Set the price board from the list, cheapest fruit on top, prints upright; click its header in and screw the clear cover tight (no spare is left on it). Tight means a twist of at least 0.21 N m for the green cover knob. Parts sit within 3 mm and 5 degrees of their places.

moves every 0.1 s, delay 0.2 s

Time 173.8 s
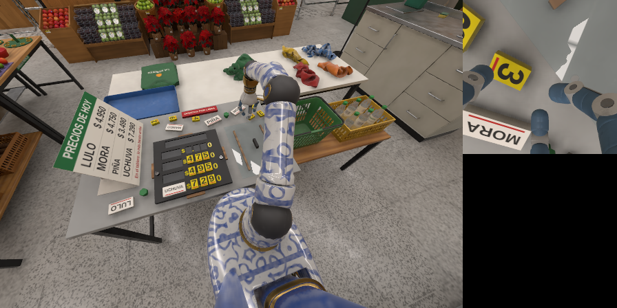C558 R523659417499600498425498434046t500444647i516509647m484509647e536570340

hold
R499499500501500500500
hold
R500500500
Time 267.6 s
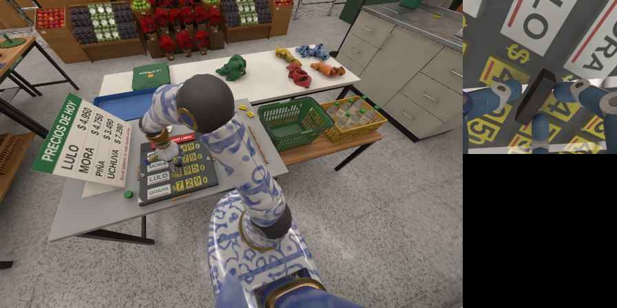C558 R436659334500600498470502595035t500472647i521512646m479512646e491547300

R500494500i501500500
R500490500
R500487500
R500491500
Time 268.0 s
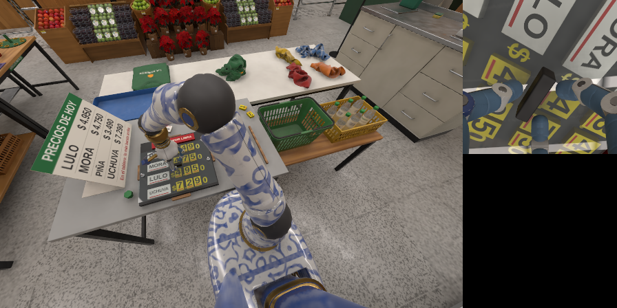C558 R436657334500600498470502595037t500473646i523513646m477513646e492546299

hold
hold
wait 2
R505491509t500496500i504502500m496502500
R510482521501499500500
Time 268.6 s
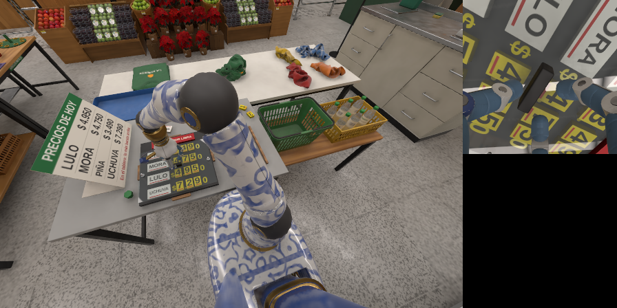C558 R436654334500600498470502595037t500473646i523513646m477513646e493545299

R519484538501498500500i503502500
R525491552500496500500m498501500
R528498559500494500500
R530502561501492499500
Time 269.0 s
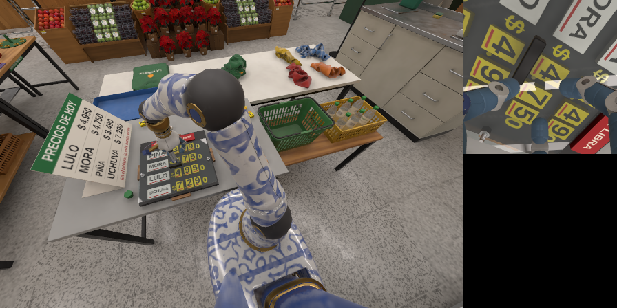C558 R440649343500600499468501595044t500469647i526515646m474515646e496545301

R530506560501491499500
R529508560501490500500
R529509560501490500500
R529508560501491500500
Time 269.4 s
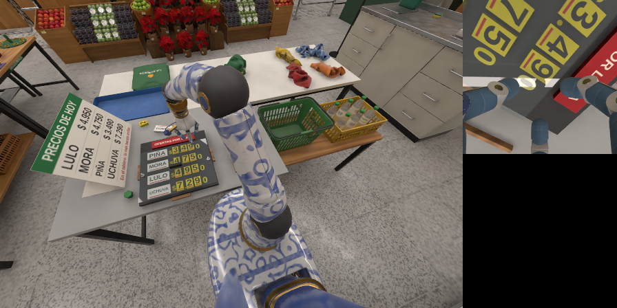C558 R451650368500600499458501591046t500469646i527515647m473515646e498550313

R529507560501492500500
R529505560502492500500
R529504560502494500500
R527504557501496500500
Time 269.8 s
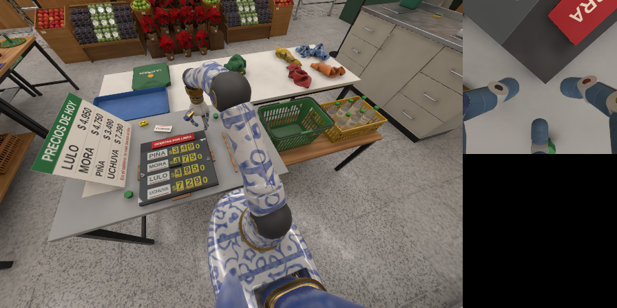C558 R463653394500600499446501584046t500469646i527515647m473515646e502562328

R521510545501497500500
R514514531
R507510515
R502504505
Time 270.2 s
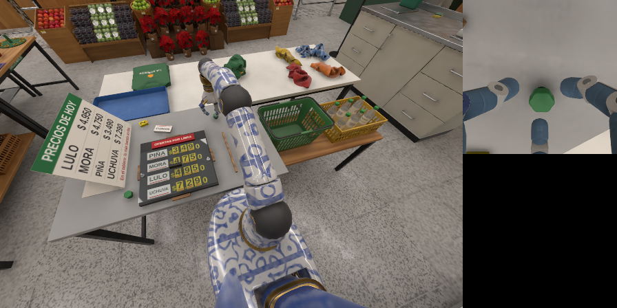C558 R474656417500600499440501580046t500469646i527515647m473515646e504581342

hold
hold
R499500500
R499500500t500503500i498499500m502499500
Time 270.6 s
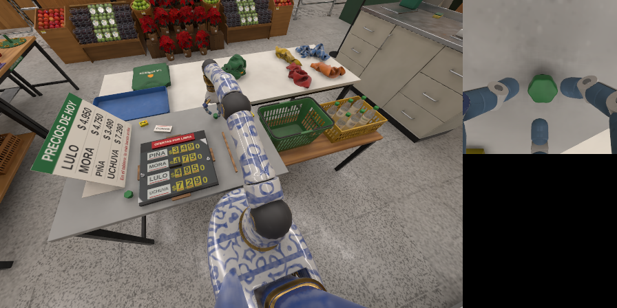C558 R476659421500600500440500580046t500469646i527515647m473515646e505586345

R498503501t500502499i498499499
R498507503500501500500t500505499i493496498m507496498
R498510502t500499500i500500501m500501500
R499512501t500502500i497498500m503498499
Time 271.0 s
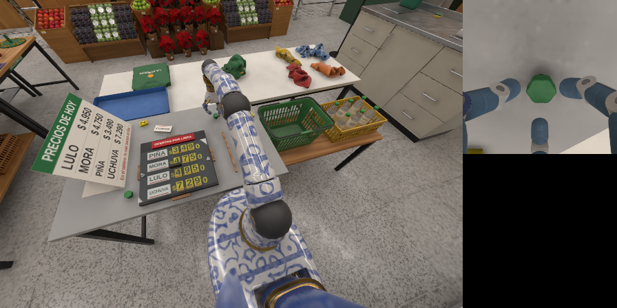C558 R476659421500600501440500580043t500471646i525515646m474515646e504587345

R500511500t500500501i501501501m499500501
R500509500t500502500i497498499m502498500
R500505500t500500501i501500501m500500501
Ri501501500
